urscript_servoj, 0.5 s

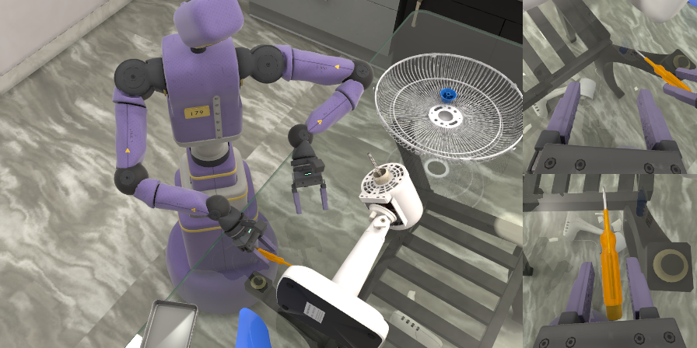R joints 60 17 -83 86 33 -36 -152, 424 98 14, 46 61 -65, 79 -61 0, 32. L joints 45 81 -69 141 5 -59 -96, 365 222 102, 81 0 -58, 0 -100 0, 56. Torso joints 294. Camera 1139 -38 1259, -61 11 -78, 18 98 -1
servoj([1.0390, 0.2943, -1.4460, 1.5013, 0.5795, -0.6368, -2.6466]) # right
rq_move(137) # right
servoj([0.7805, 1.4204, -1.2036, 2.4543, 0.0842, -1.0286, -1.6734]) # left
rq_move(46) # left
set_torso([0.294])

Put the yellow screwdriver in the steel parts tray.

servoj([1.0393, 0.2914, -1.4472, 1.4950, 0.5825, -0.6344, -2.6490]) # right
rq_move(253) # right
servoj([0.7811, 1.4204, -1.2033, 2.4537, 0.0852, -1.0278, -1.6742]) # left
